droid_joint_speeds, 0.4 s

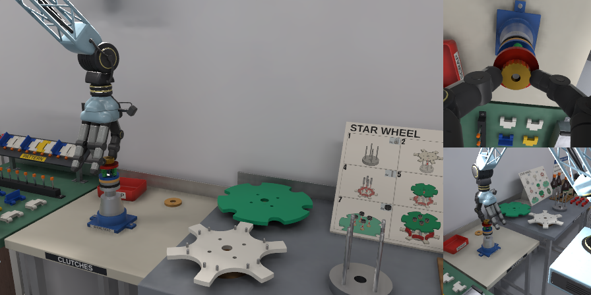R joints -30 31 -33 110 22 45 161, 670 40 215, 0 -1 -100, -100 -7 0, 29, tips 0 -29 175, 30 102 174, 0 24 177, -30 102 174. Torso joints 536. Base. Camera -260 -703 595, 88 37 -29, 39 -92 1

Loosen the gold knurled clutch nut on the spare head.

[0.32, -0.09, 0.42, 0.01, -0.31, -0.07, -1.53, 0.91, 0.000, 0.000, 0.000, 0.000, 0.000, 0.000, 0.000, 0.000, 0.000, 0.000, 0.000, 0.000, 0.000, 0.000, 0.000, 0.000]
